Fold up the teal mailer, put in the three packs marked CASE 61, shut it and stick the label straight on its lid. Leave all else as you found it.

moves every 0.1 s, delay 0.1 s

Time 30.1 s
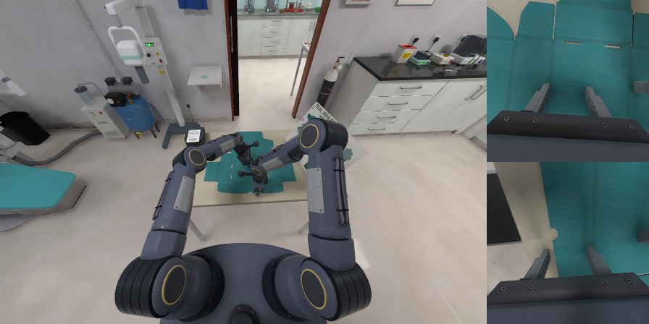C552 R520699356499600507500493600063e553575324 L516698396544590500499500400062e455613335 E500552

R501500510 L500516494
hold
hold
R501494507
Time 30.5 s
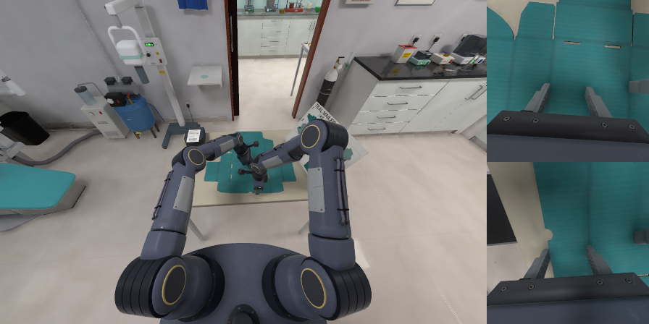C552 R520699357499600506500494600064e554576324 L516698396544590500499501400062e454612334 E500552

R501488507
R501483509
R500481509
R500482511
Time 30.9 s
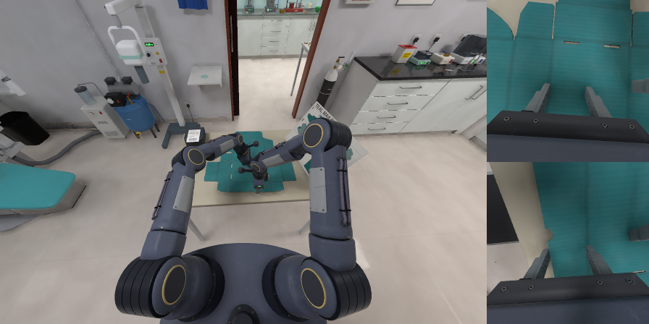C552 R520695358499600506500494600064e555574323 L516697396544590500500500400061e454612334 E500552

R500483512
R500489510
R500495506
R500499496
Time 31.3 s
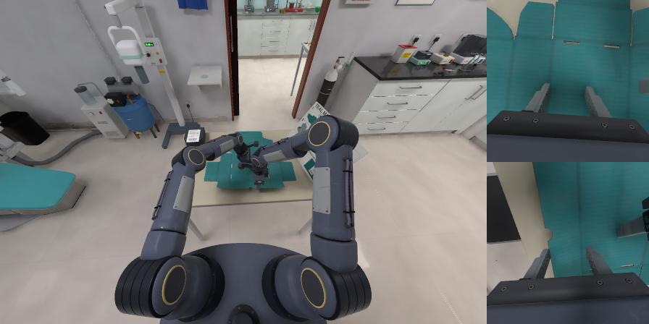C552 R520690360499600506500494600064e556571322 L516698396544590500500500400061e454612334 E500552

R500502487
R500513484
R501523488
R500520494
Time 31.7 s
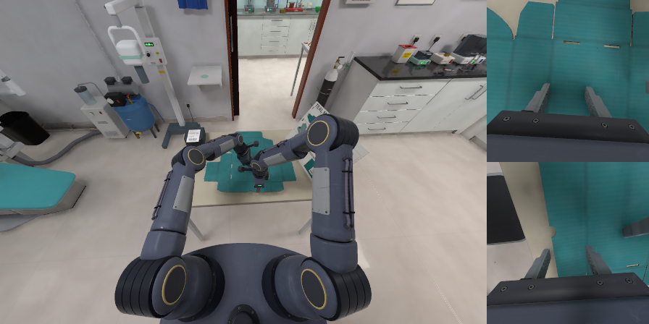C552 R520692356499600508500492600062e554570321 L516698395544590500500500400061e454612334 E500552

R500510500
R500503505
R501499508
R500493508
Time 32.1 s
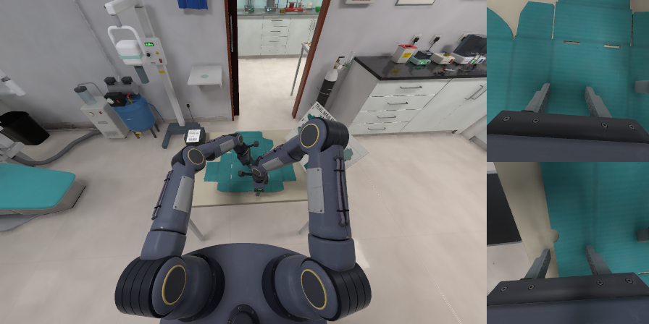C552 R520698355499600508500492600062e552574323 L516698395544590500500500400061e454612334 E500552

R500488508
R500483508
R500479512
R501477517502500503500
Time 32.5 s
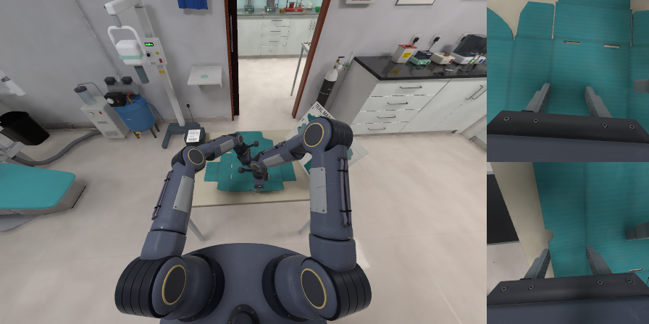C552 R520694358499600507500493600063e555573322 L516698395544590500500500400061e454612334 E500552

R501478521504500506500
R502480527505500509500
R503484530506499512500
R504490530507498512500
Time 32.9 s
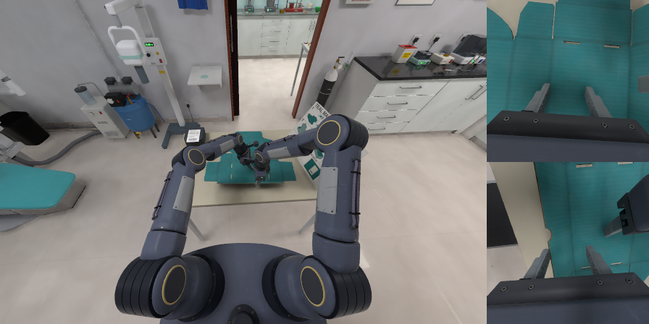C552 R520685365492599509501491600063e563571320 L516698396544590500500500400061e454612334 E500552

R504494529507498512500
R504499529506498512500
R504503527506498511500
R504509525505499508500
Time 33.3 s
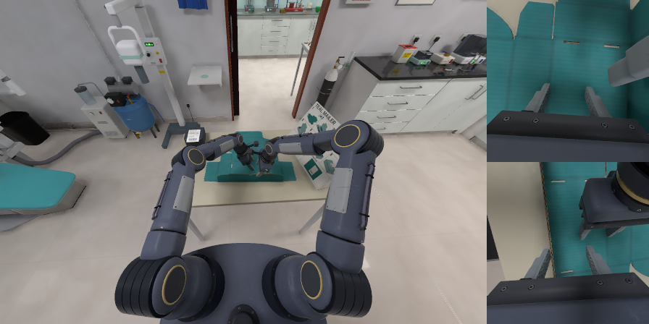C552 R521682377474595516500483599062e575577321 L516698395544590500500500400061e454612334 E500552

R503513521503500505500
R501510513502500502500
hold
R501502502
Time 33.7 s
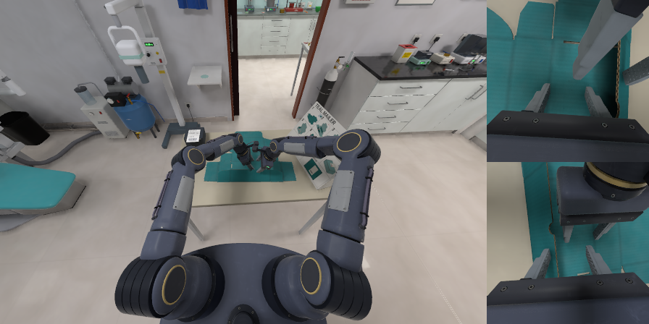C552 R522686385466592520501480598062e580585323 L516698395544590500500500400061e454612334 E500552

hold
hold
hold
hold
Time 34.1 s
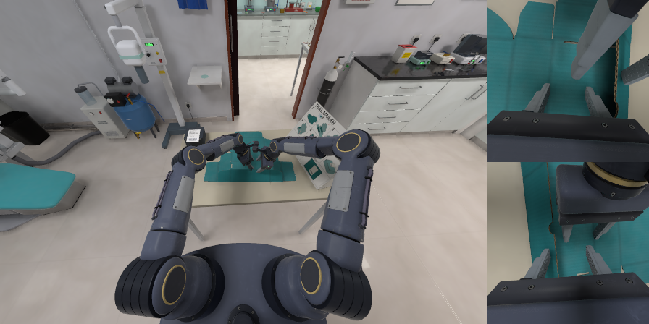C552 R522686385466592520501479598062e580586323 L516698395544590500500500400061e454612334 E500552

R504490482498501496500
R510480462495501492500
R522484454494501493500
R536495457493501496500
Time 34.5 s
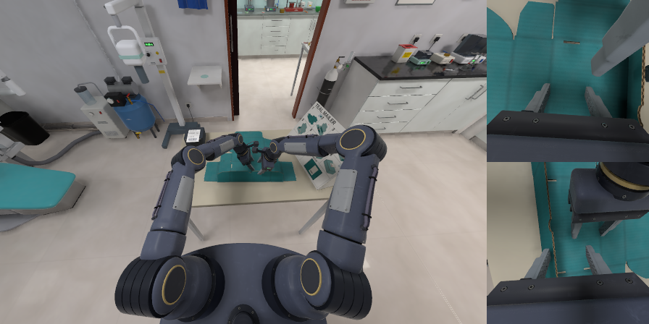C552 R524682377471594517501483599062e579577320 L516698395544590500500500400061e454612334 E500552

R548504467494500496500
R552510479495500496500
R544524493496500497500
R535534503498500498500
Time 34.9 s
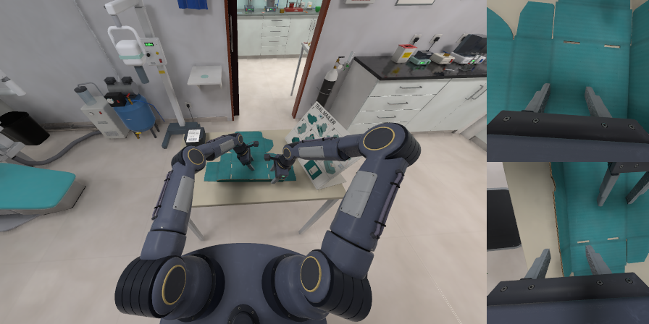C552 R542682364477597509501491600062e588572312 L516698395544590500500500400061e454612334 E500552

R520525515499500499500
R510509524500500500500
R502499528500500502500
R496495528500500503500
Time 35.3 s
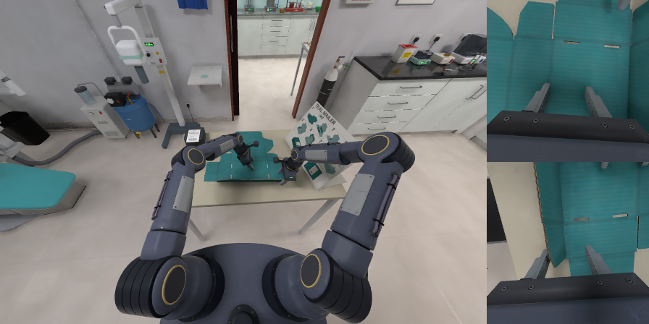C552 R553692369478597507500493600062e592581315 L516698395544590500500500400061e454612334 E500552

R490493526500500504500
R484492522501500505500
R479493518501500505500
R474494514500500505500
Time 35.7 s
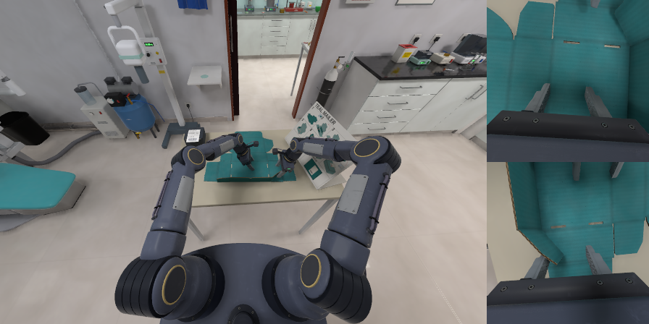C552 R549690380473596507501493600062e591588318 L516698395543590500500500400061e454612334 E500552

R471497508500500505500
R470501502500500505500e494511507
R472504494500500505500
R476505488501500505500
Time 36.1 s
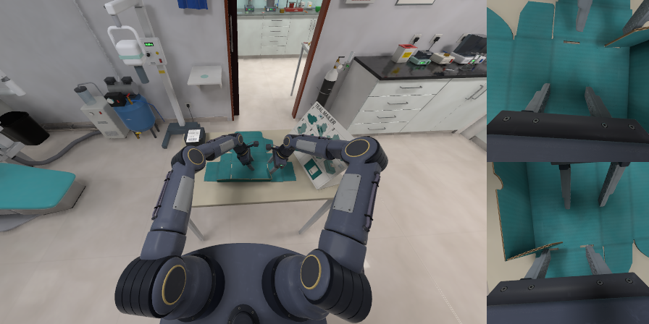C552 R537689384466594506501493600062e588592322 L516698395544590500500500400061e454612334 E500552

R481506485501500504500
R484505484500500503500
R486504484500500503500
R487503484500500503500
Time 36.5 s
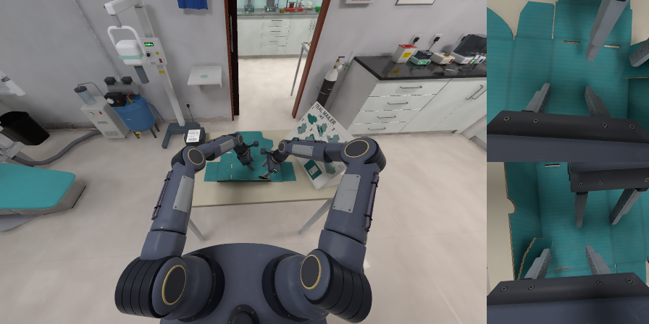C552 R529691379460591507501493600062e588592322 L516697395544590500500500400061e454612334 E500552

R493502490
R496501495
R498501498
hold
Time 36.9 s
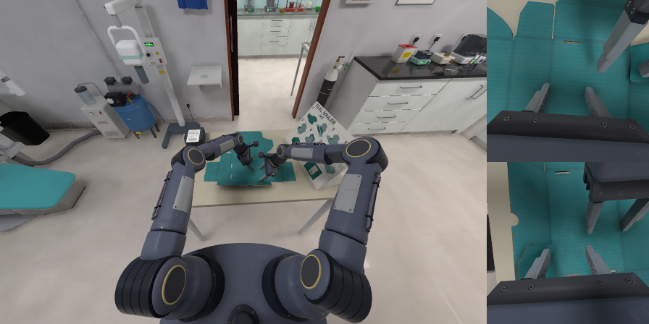C552 R526692374458591507501493600061e588591321 L516698395543590500500500400061e454612334 E500552

R500500501
R508497511500500499500
R516495522500500497500
R513497528499500498500
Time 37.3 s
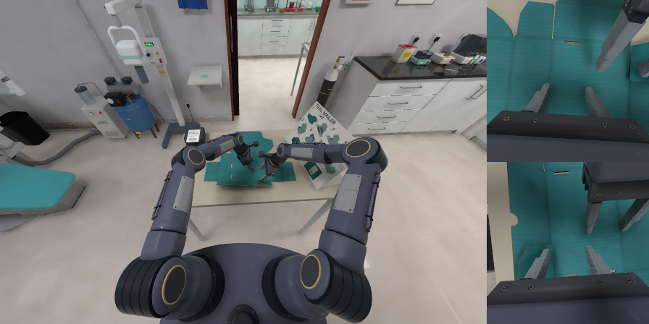C552 R527692376459591507501493600062e588592322 L516697395544590500500500400061e454612334 E500552

R503501530497500499500
R489507530496500501500
R481512527495500503500
R485516516
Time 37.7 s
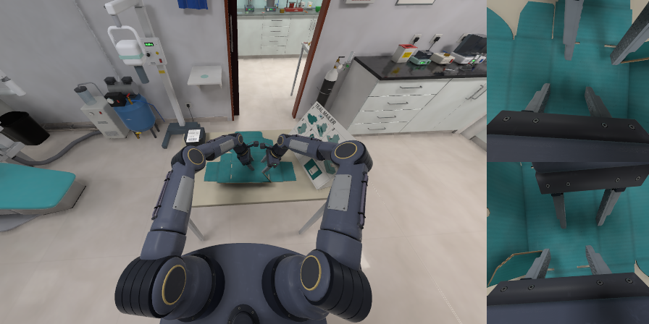C552 R528692389460591503500497600062e583600326 L516697395544590500500500400061e454612334 E500552

R495516505 L499512493
R501514500 L491493489500500503500
R501513499 L480473483500500504500
L467463476502500505500
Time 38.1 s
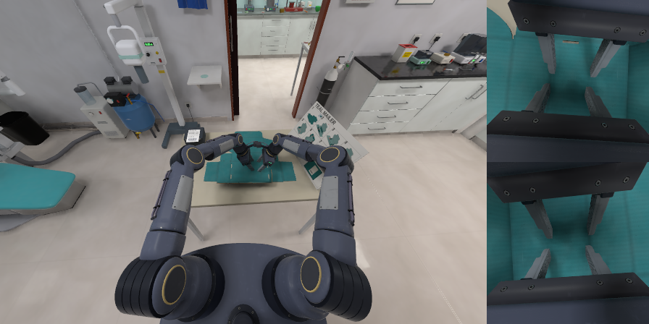C552 R524697393457590500500500600061e577608329 L515697393542591499499499400062e452609333 E500552

R501514499 L457472465503500508500
L454479459503500509500
L453480459502500509500
L453481460502500509500
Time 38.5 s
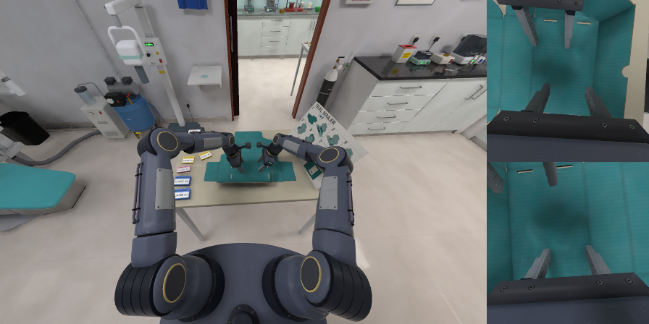C552 R524697394457590500500500600061e577609330 L498684380533594504500504400062e438585328 E500552

L453484461502500509500
L451498467501500506500
L455515477500500503500
L470531490
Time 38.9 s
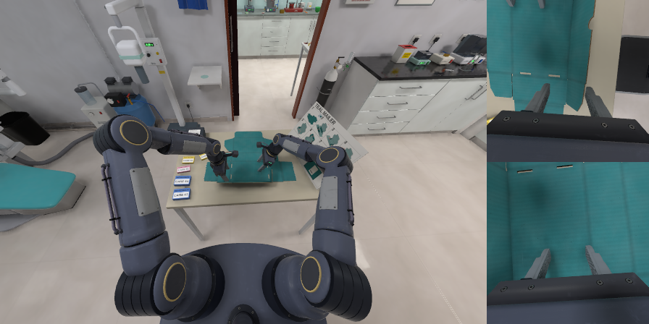C552 R524697394457590500500500600061e577609330 L478679364522597507499507400062e429568317 E500552

L488539502
L496527517
L496510527500500499500
L497500531
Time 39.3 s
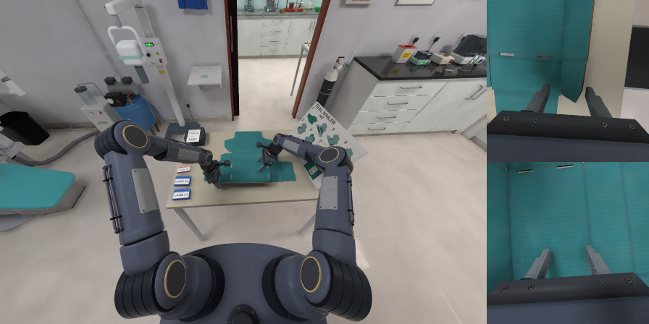C552 R524697394457590500500500600061e577609330 L470692364521598506499507400062e426576320 E500552

L499498531500500498500
L507495529500500496500
L514492526501500495500
L521492521501500495500
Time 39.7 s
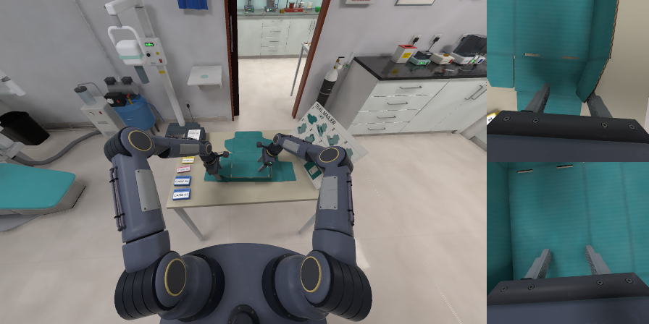C552 R525697394457590500500500600061e577609330 L470691377525597506499506400062e424583323 E500552

L525493516500500495500
L529497511500500495500
L530500505500500495500
L530503496500500495500
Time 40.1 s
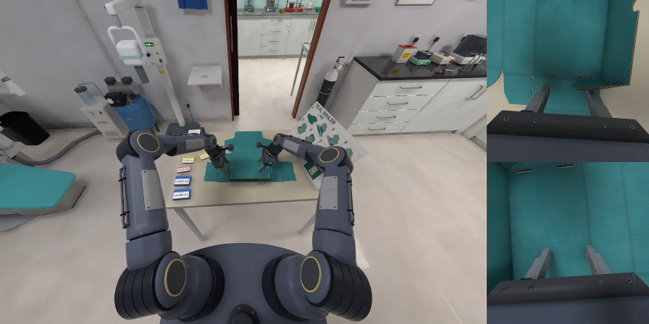C552 R525697394457590500500500600061e577609330 L480689385532595506500507400062e428588327 E500552

L527505488500500495500
L522506484500500495500
L517505484501500496500
L515505483500500497500
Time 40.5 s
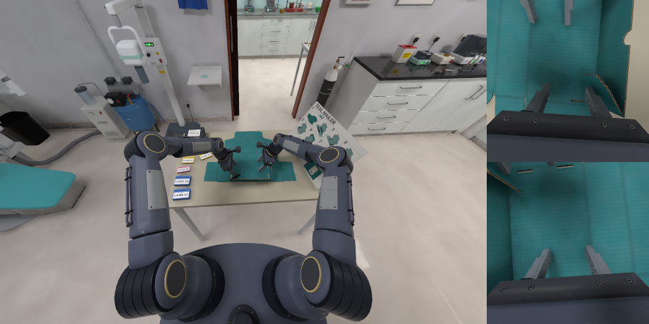C552 R525697394457590500500500600061e577609330 L491691381539592506500507400062e430590328 E500552

L513504484500500497500
L508502490
hold
hold
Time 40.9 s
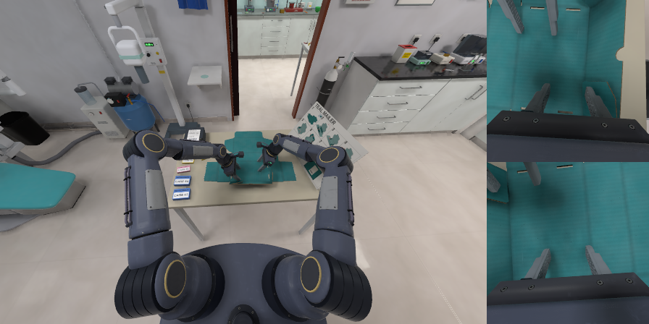C552 R525697394457590500500500600061e577609330 L496692375542591507500507400061e430589328 E500552

L501501499
R501514499500500499467 L500500501500500500466
L495496513500500501500
L489492526500500502500
L486490532500500502500
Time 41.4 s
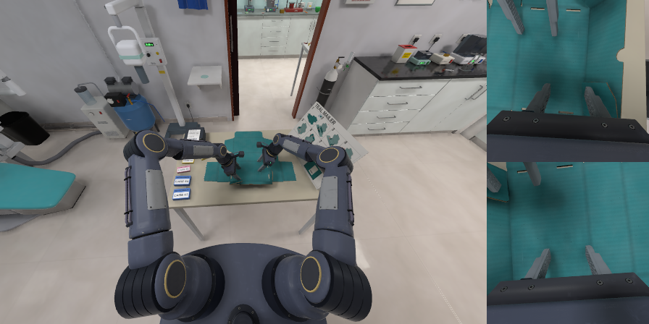C552 R525697394457590500500500600061e577609330 L495691377541591506500507400052e430589328 E500552

L486489533500500503500
L486489531500500503500
R501511497500501499500 L486488532500498502500
R506494503498507498500 L484487537499493502500
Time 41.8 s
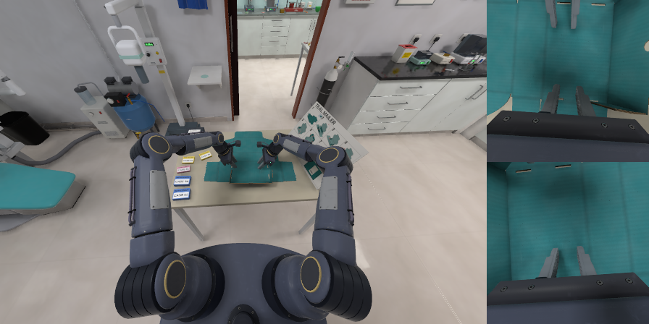C552 R525697394457590500501500600031e577609330 L490687391538592506499507400028e432593329 E500552

R512478510496515496500 L484488539497487502500
R516473514494524495500 L485491529495477501500
R518483510492529495500 L487496514494470502500
R519491510492532495500 L488499507493467502500
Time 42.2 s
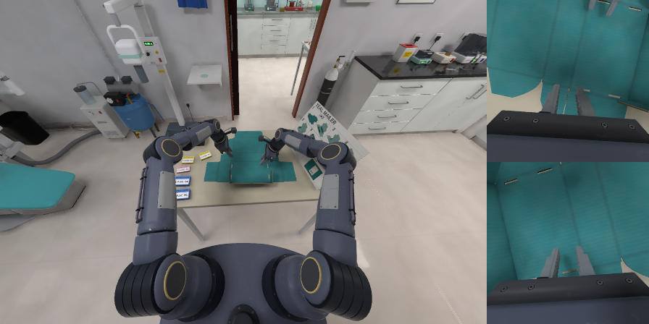C552 R529691397462592503521505598028e576602328 L483682405534594508519502402028e438599330 E500552

R519494511493534495500 L490501505493466502500
R519495511494534496500 L490502503493466502500
R519494510495534496500 L491502502493466501500e507499500
R519494510496533497500 L490502502495466500500e504498500
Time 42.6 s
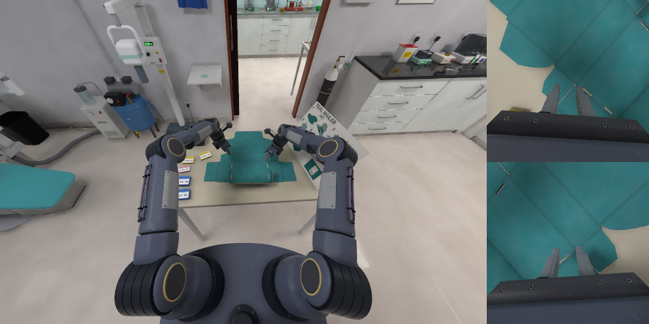C552 R537688402471595510566512574028e573597328 L478683408526596513564493424028e442596330 E500552

R518495510497534498500 L489503502496466500500
R518495510497535498500 L490503502497465499500
R519498510498533499500 L489506502497467499500
R523509508499528499500 L483516501498471499500
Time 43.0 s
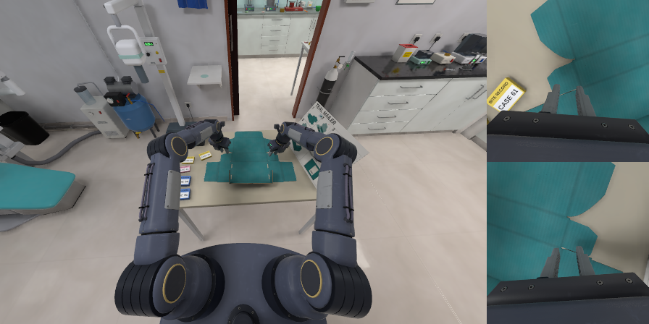C552 R546686407482597517594512531028e570593328 L474684409518597518593489466028e444593330 E500552

R526521506500521499500 L481524501498477500500
R518518503500512500500 L486519500499487500500
L495506499500496500500
hold
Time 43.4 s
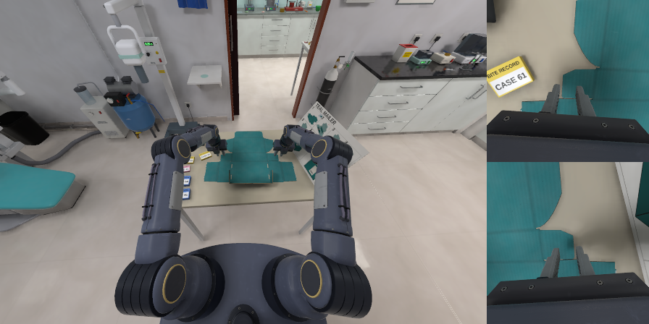C552 R555692410488597520599512500028e569597329 L467692410512597520599488499028e445597331 E500552

hold
hold
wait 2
R499499498
hold
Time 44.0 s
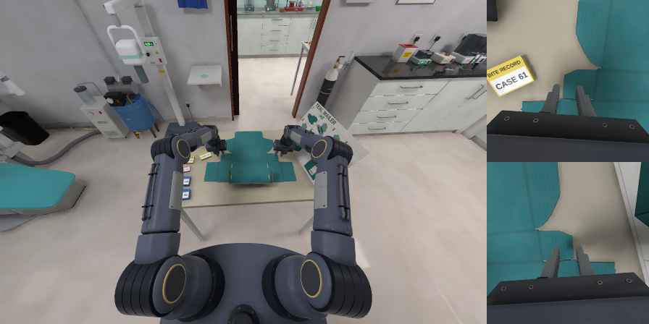C552 R555692410488597520599512500028e570597329 L467692410512597521599488500028e445596331 E500552

L500499499
hold
hold
R500509500 L500509499
R500518500 L501518499500499500500
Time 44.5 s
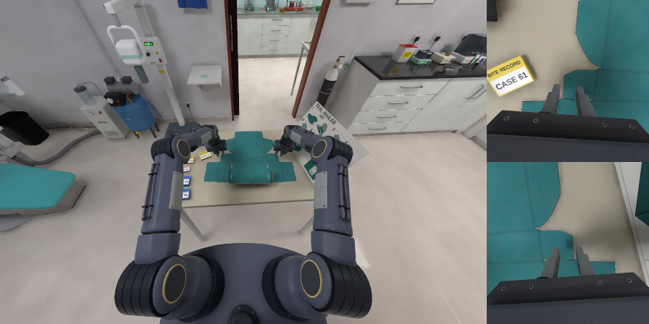C552 R555692410488597521599512500028e570597329 L467692411512597521599488499028e445596331 E500552

R499517500 L501517499
R499509500 L501509499
R496503498 L503503498
R493501498 L506501498
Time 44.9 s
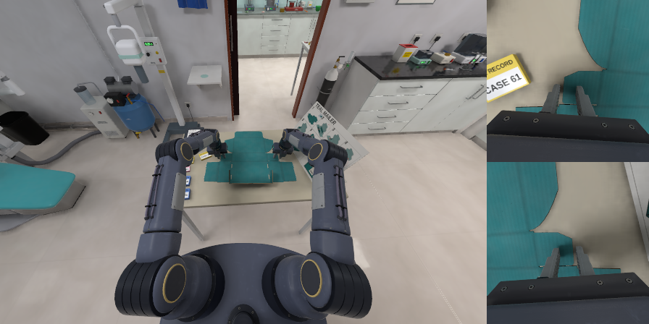C552 R555698411488597521599512500028e569602330 L468698411512597521599488500028e446601332 E500552

R491502498 L509501498
R491501499 L509500499
R492496499 L507495499
R492490499 L506489499
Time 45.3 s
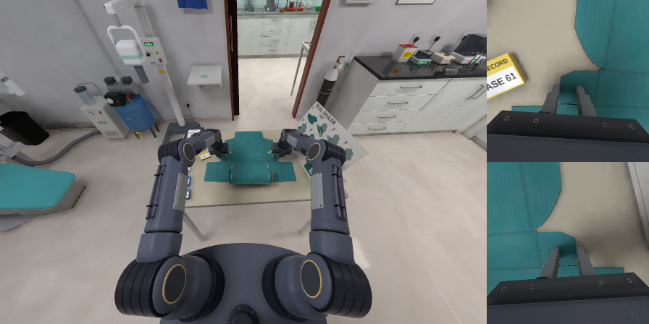C552 R553698411489597520599511500030e567602331 L469698411511597521599489501029e447601332 E500552

R491485499 L507485498
R490484498 L509484498
R489486497 L510485498
R490489498 L510488498
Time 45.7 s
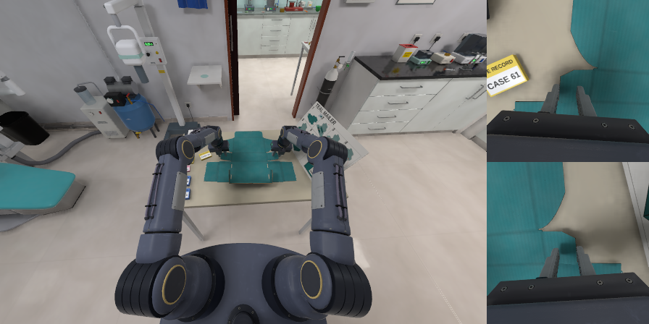C552 R552692411490597521599511500030e567598330 L470692411510597521599490501029e448598331 E500552

R491495498
R495500498 L505500498
R503505498 L496506498
R511511498 L489511498
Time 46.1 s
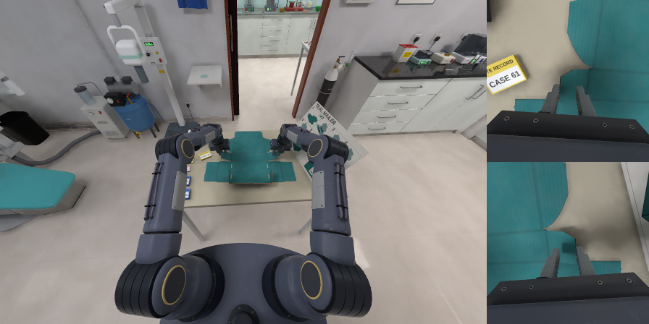C552 R551691411489597521599511500029e566596329 L471690411510597521599489500028e448596331 E500552

R512516499 L488517499
R508518499 L492518499
R500512499 L500512499
R494502499 L505502499
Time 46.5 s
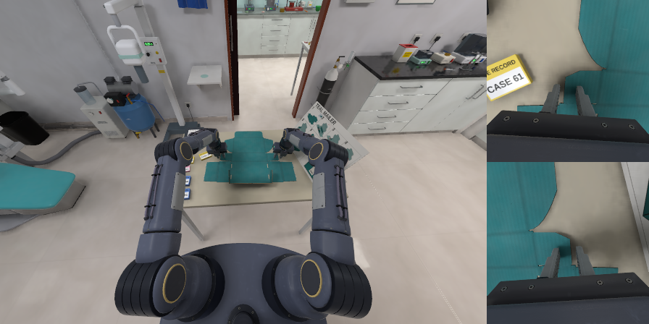C552 R555698410488597520599512500028e569601330 L467698410512597520599488500028e446600332 E500552

R490496499 L509495499
R490490499e497497500 L509490499
R489481499e497491499 L511482499
R483475498e494486498 L517475498
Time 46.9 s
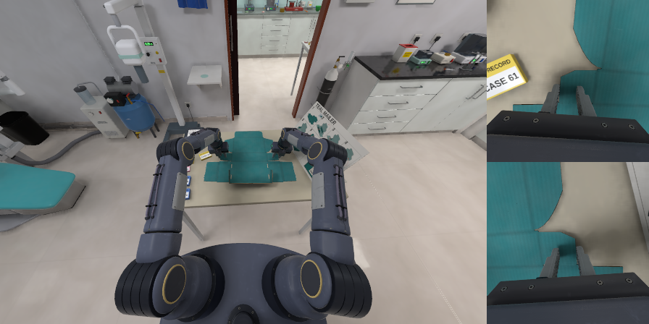C552 R553695410489597521599511500030e568601330 L469695410511597520599489501029e447600332 E500552

R476474498500500505500 L524473498500501495500
R469477498500499509500 L530476498500501491500
R466485498499499511500 L533485498500500489500
R467489498499500512500 L532489499500500487500
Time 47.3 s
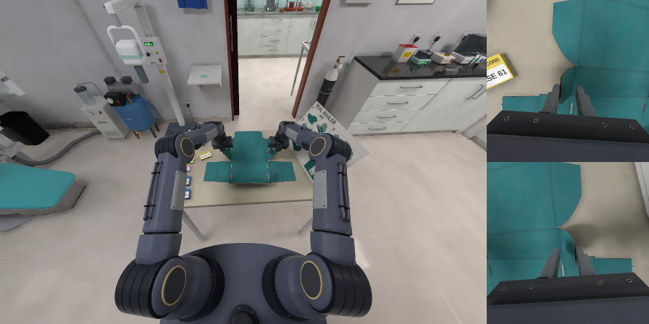C552 R543685410482596521598518500029e567594329 L479685410518596521598482500028e449594331 E500552

R469497497500500513500 L530497497499500487500
R471504495500500512500 L528504496499500488500
R474512497499500512500 L526511497500501488500
R477516499499499512500 L522517498500501489500
